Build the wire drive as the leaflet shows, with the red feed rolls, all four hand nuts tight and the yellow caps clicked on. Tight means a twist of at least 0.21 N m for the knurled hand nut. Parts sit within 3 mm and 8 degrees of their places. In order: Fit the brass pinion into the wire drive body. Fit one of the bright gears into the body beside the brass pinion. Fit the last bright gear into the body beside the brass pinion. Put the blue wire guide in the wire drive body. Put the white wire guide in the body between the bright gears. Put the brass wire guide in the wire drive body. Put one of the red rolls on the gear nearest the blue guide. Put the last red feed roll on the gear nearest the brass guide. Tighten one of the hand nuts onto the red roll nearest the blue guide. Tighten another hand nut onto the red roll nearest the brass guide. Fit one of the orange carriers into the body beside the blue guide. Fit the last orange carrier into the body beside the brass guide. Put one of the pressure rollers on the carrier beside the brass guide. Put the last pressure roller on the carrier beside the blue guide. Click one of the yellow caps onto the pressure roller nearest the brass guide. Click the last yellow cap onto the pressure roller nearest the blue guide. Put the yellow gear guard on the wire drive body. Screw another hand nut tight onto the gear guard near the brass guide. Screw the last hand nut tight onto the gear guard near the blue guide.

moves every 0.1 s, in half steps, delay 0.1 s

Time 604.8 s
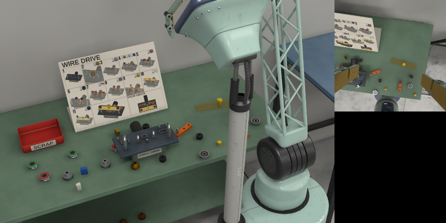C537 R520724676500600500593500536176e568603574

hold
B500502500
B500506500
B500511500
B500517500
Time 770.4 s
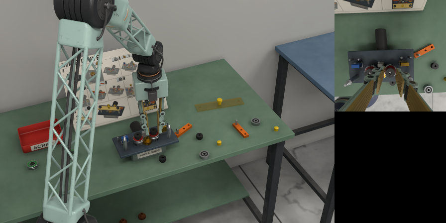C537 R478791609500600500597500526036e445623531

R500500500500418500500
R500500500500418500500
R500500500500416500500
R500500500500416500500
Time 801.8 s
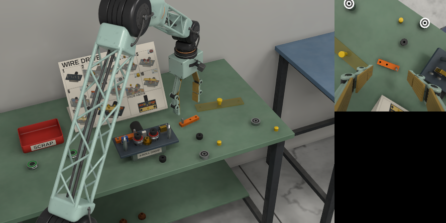C537 R512796652500600499427499432108e467647563

R504532507502526499500
R501528504501512497500
R499514498
hold
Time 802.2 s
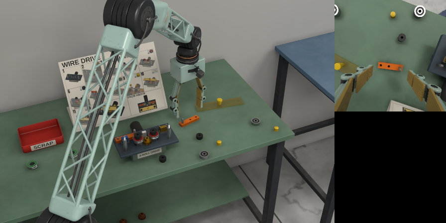C537 R513802653500600499416499446108e469651567

R500500500502498499500
hold
hold
R500514500500500500496
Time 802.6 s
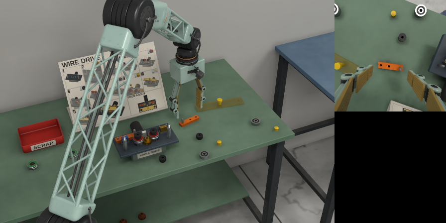C537 R513802653500600500416500445108e469651567

R502530499500500500494
R502544499
R500544500500500500504
R500536500
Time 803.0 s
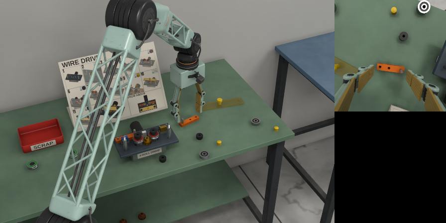C537 R513809653500600499416500445102e470653569

R500526500502500499500
R500512500
hold
hold
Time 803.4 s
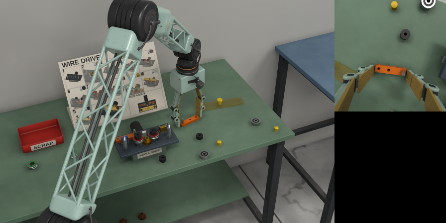C537 R513814653500600500416500445102e471656571

hold
hold
R500500500500500500460
R500500500500500500460
R500500500500500500460
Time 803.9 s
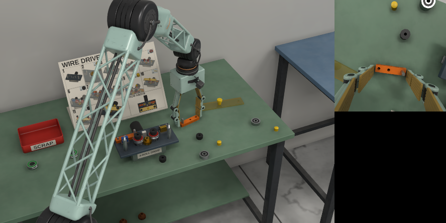C537 R513814653500600500416500445096e471655571

R500500500500500500460
R500500500500500500490
R500500500500500500490
R500500500500500500490
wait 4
R500478500
